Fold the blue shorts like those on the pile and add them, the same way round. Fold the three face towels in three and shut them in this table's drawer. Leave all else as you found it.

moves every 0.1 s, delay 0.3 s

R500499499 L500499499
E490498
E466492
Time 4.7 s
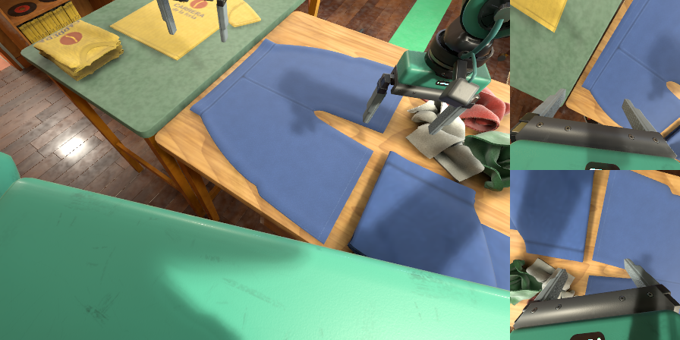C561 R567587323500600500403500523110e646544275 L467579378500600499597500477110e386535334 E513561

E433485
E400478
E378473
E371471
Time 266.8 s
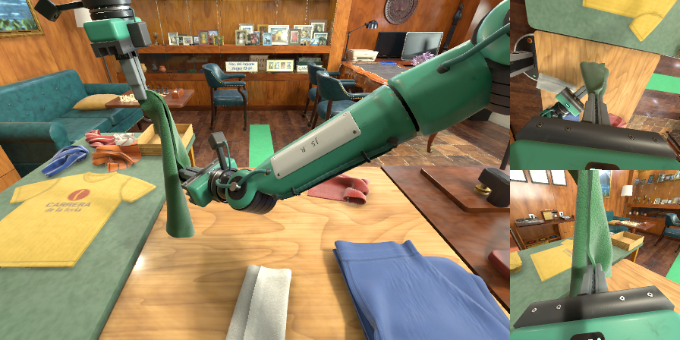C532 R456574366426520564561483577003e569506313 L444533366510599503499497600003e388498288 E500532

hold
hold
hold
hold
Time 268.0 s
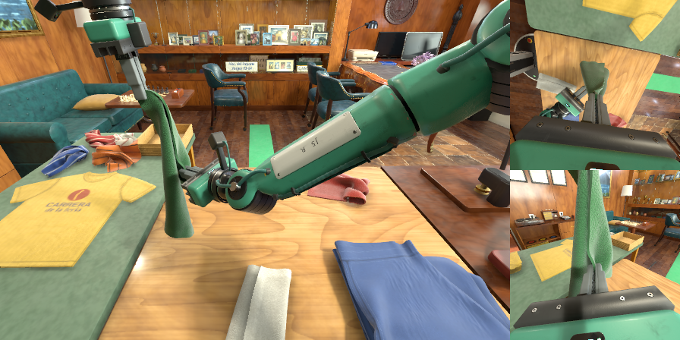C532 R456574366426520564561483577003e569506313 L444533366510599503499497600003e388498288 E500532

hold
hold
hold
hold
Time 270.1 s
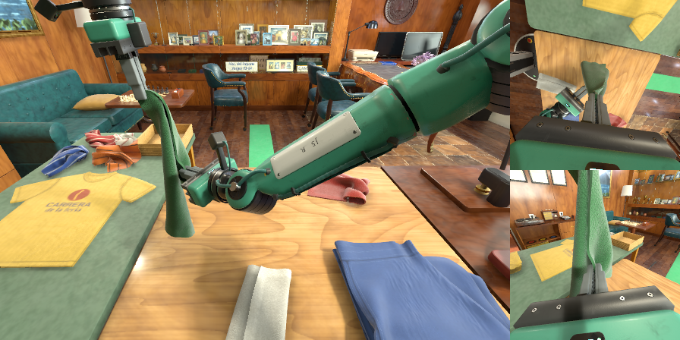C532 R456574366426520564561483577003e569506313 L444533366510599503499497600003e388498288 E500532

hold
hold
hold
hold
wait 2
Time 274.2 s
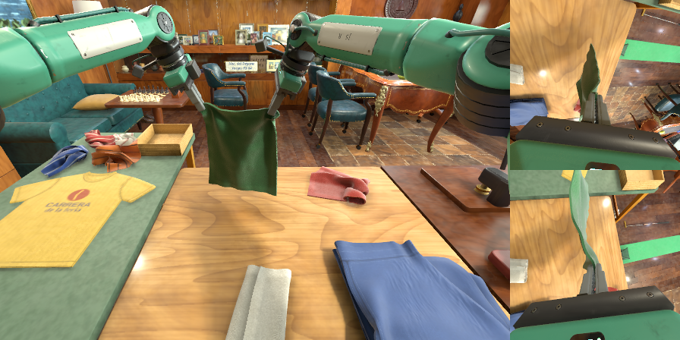C532 R509554413465590525501474597003e572513317 L461554414534591524500474597003e407518314 E500532

hold
hold
hold
hold
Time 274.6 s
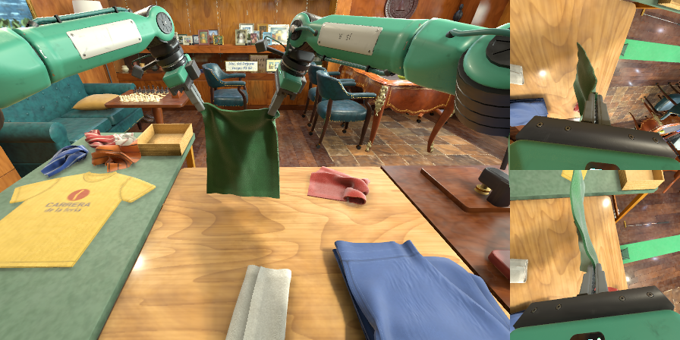C532 R509554413465590525501474597003e572513317 L461554414534591524500474597003e407518314 E500532

hold
hold
hold
hold
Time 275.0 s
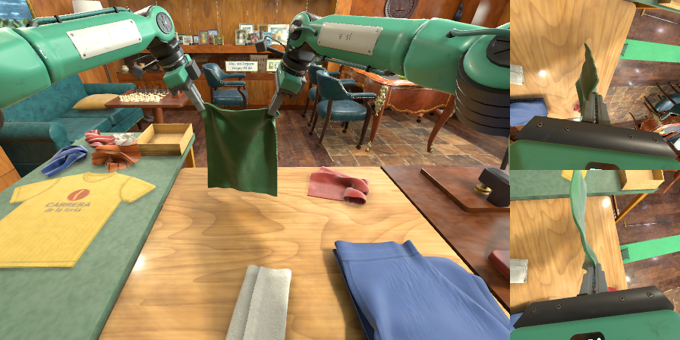C532 R509554413465590525501474597003e572513317 L461554414534591524500474597003e407518314 E500532

hold
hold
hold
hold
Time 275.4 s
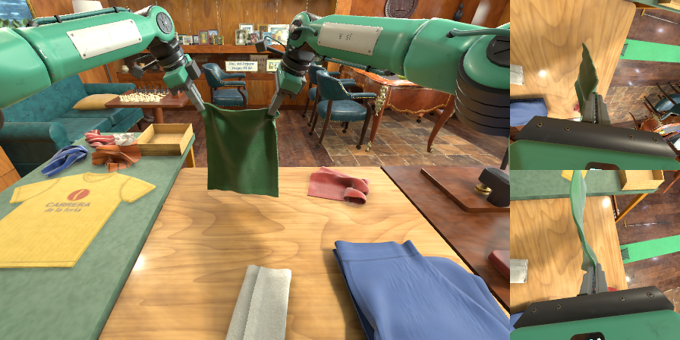C532 R509554413465590525501474597003e572513317 L461554414534591524500474597003e407518314 E500532

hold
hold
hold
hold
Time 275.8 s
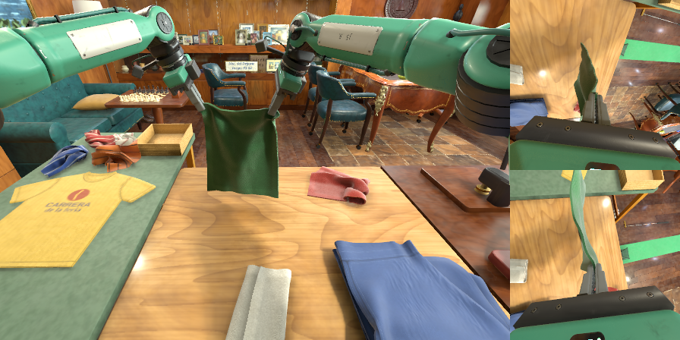C532 R509554413465590525501474597003e572513317 L461554414534591524500474597003e407518314 E500532

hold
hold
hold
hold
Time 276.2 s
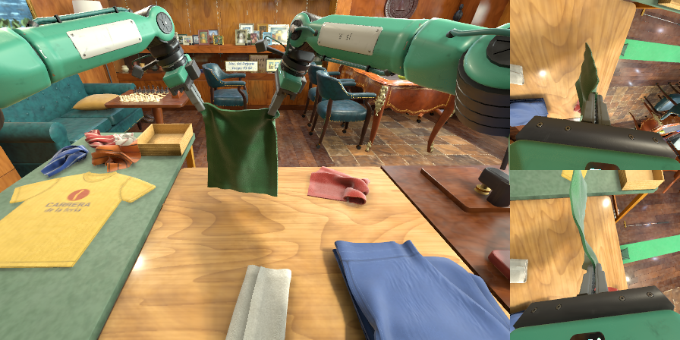C532 R509554413465590525501474597003e572513317 L461554414534591524500474597003e407518314 E500532

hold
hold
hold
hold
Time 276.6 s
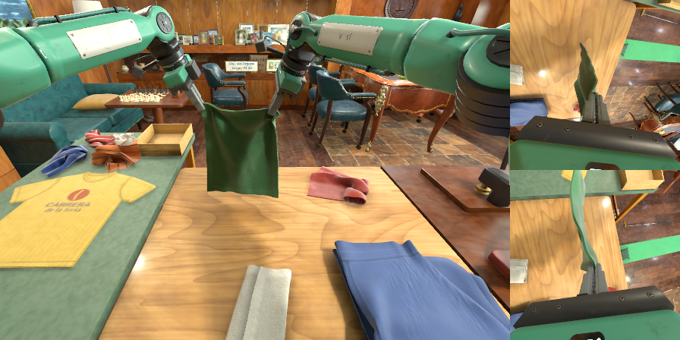C532 R509554413465590525501474597003e572513317 L461554414534591524500474597003e407518314 E500532

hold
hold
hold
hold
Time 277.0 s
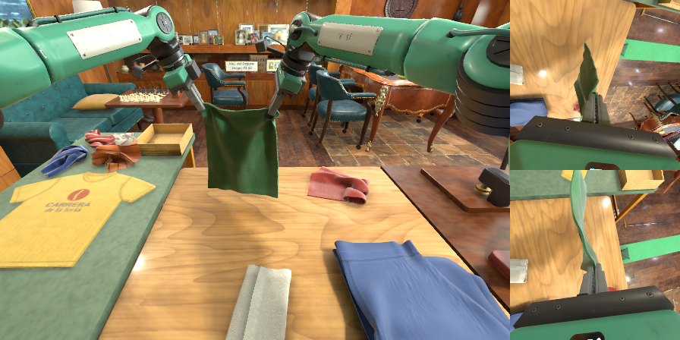C532 R509554413465590525501474597003e572513317 L461554414534591524500474597003e407518314 E500532

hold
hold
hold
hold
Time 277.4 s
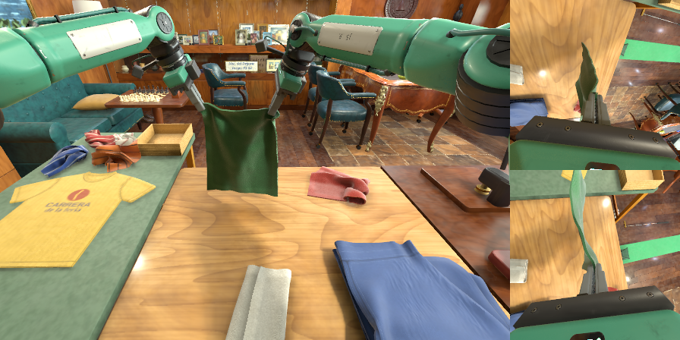C532 R509554413465590525501474597003e572513317 L461554414534591524500474597003e407518314 E500532

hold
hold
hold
R502502499501499499500 L500504498501500500500
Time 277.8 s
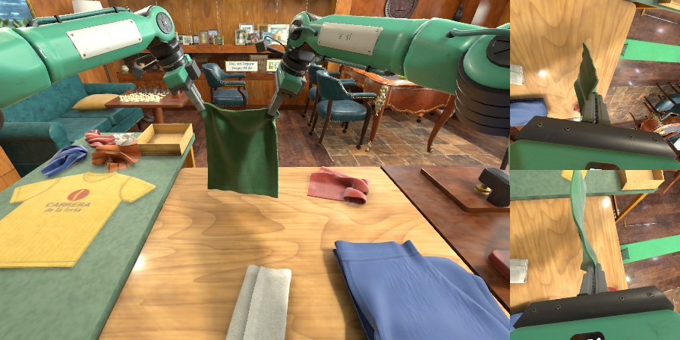C532 R509554413465590525501474597003e572513317 L461554414534591524500474597003e407518314 E500532

R503506499 L500510498
R503512498501499500500 L499516496502500500500
R503517497502499500500 L499521494503500500500e488504498
R503518495503500499500 L499522491503500500500
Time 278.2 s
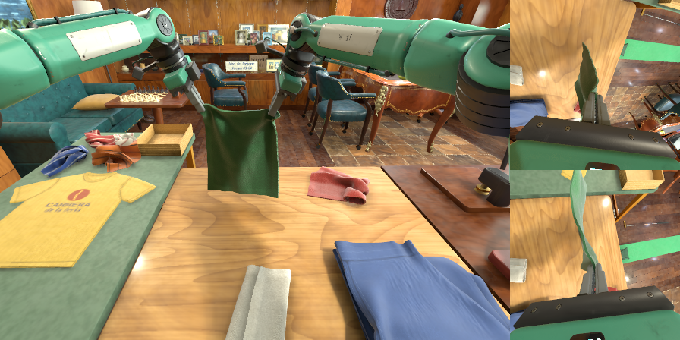C532 R510555414466590525500473596003e573514317 L461556413534591525500473596003e406519314 E500532

R502517493503500499500 L500520489503500500500
R501516488504500500500 L500518486504500500500
R501516483504500500500 L500517483504500500500
R501515480503500500500 L501514481503500500500
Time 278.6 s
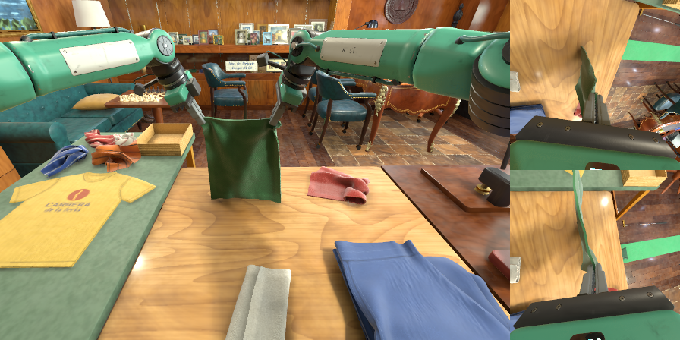C532 R510563412466590528499470595003e578514316 L461566410534590529500470595003e399519312 E500532

R501514479502500500500e518501496 L501513480502500500500
R500514479502499500500 L500513480502500500500
R500514479502499500500 L500514481503500500500
R500513479502500500500 L500513480e490497491
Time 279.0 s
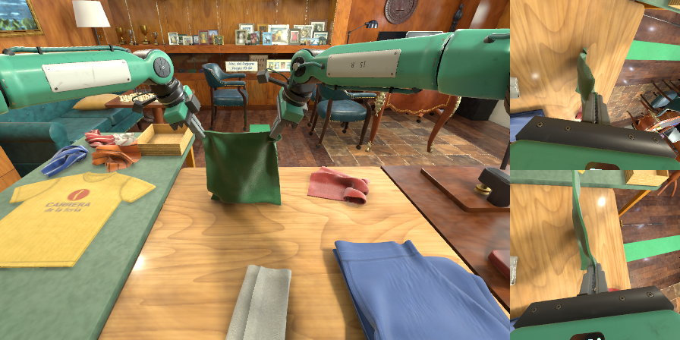C532 R511571404466588533499465594003e586511313 L461574402534588533500465594003e390519307 E500532

R501513479502500500500e512500495 L500513479502500500500
R501513478502500500500e514505498 L500513479
R501513479 L500513479501500500500
R500513479501500501500 L501513479501500500500
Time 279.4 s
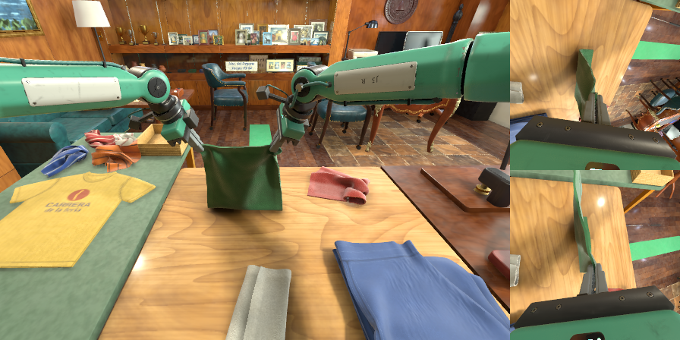C532 R511577397466587535499462593003e592509310 L461579395534587536500462593003e385517302 E500532

R500512478e509501497 L500513478
R501512477501500500500e511505498 L500512478501500500500e489506495
R501512478e509504498 L501512478502500500500e486512496
R501513478501500500500e508504499 L500513478
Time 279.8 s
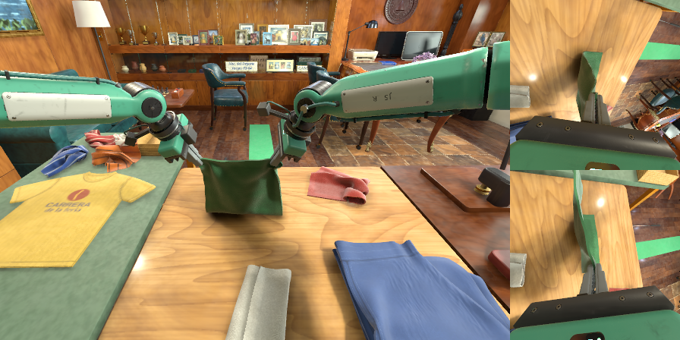C532 R511583387466586537499460592003e597509307 L461586385534587537500461592003e380517299 E500532

R500512478e510506500 L500512478501500500500
R501512477501500500500e512510501 L501511478501500500500
R501512477e511510501 L501512478501500500500
R500511478501499500500e508507500 L500513478501500500500e490509496
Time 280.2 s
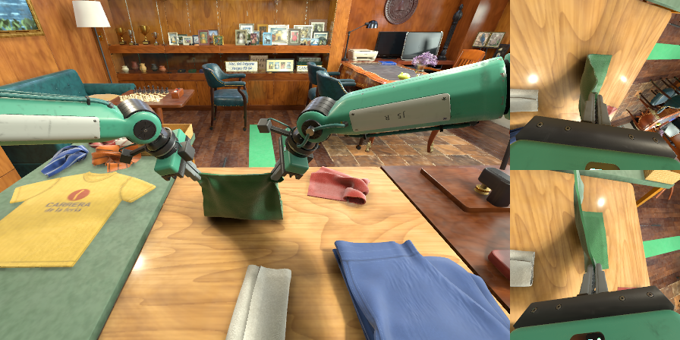C532 R511589379466586538499459591003e601510306 L461591377534586539499459591003e375519295 E500532

R500511478e507507500 L500512478e488515497
R500512478e509510501 L500512478e489513497
R500512477e507508501 L501512477e490513497
R501512477e503502500 L501511477e489515497
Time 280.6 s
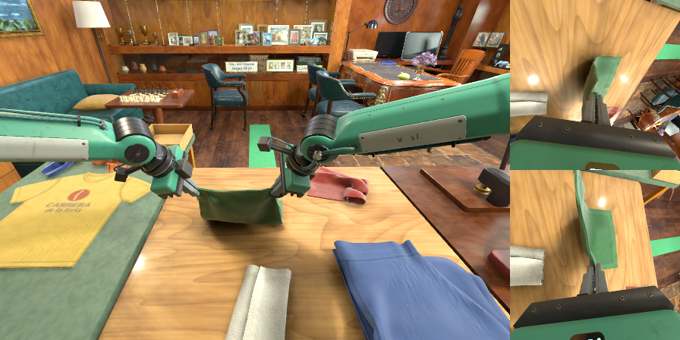C532 R511594368466585539499458591003e606512305 L461597367534585540499458591003e371522293 E500532

R501511477e502501500 L500512477e490514498
R500511477e506508502 L500512477e490515498
R500512477e509515504 L501512477e490518498
R501511478e507512503 L501511478e491516497
